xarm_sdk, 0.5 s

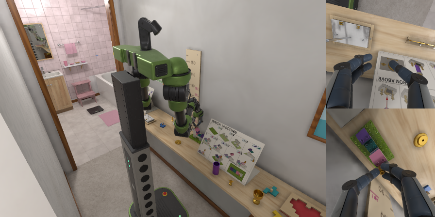R 491 93 986, -9 4 -100, -93 36 9, 3, tips 0 -11 144, 12 8 146, -12 10 146. L 261 738 1023, 0 0 -100, -25 97 0, 37, tips 0 28 146, 12 -27 147, -12 -27 146. Base. Camera -403 -953 1893, 42 77 -47, 86 -50 -5
right.set_servo_cartesian([490.9, 93.3, 985.6, 174.6, 0.4, -110.9])
right.set_gripper_position(18)
right.move_thumb(0.0, -10.9, 144.1)
right.move_index(11.5, 8.3, 146.0)
right.move_middle(-11.5, 9.6, 146.2)
left.set_servo_cartesian([261.5, 738.0, 1022.8, 180.0, -0.3, -165.8])
left.set_gripper_position(252)
left.move_thumb(0.0, 27.7, 145.7)
left.move_index(11.5, -26.7, 146.6)
left.move_middle(-11.5, -27.0, 146.4)
base.move(0.0, 0.0, 0.0)

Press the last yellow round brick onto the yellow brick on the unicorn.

right.set_servo_cartesian([491.4, 93.5, 988.1, 174.5, 0.3, -110.9])
right.set_gripper_position(69)
right.move_thumb(0.0, -15.1, 144.4)
right.move_index(11.5, 12.8, 146.3)
right.move_middle(-11.5, 14.2, 146.6)
left.set_servo_cartesian([262.2, 738.3, 1022.6, 180.0, -0.3, -165.8])
left.set_gripper_position(253)
left.move_thumb(0.0, 27.5, 145.6)
left.move_index(11.5, -26.8, 146.6)
left.move_middle(-11.5, -26.9, 146.4)
base.move(0.0, -0.1, 0.0)
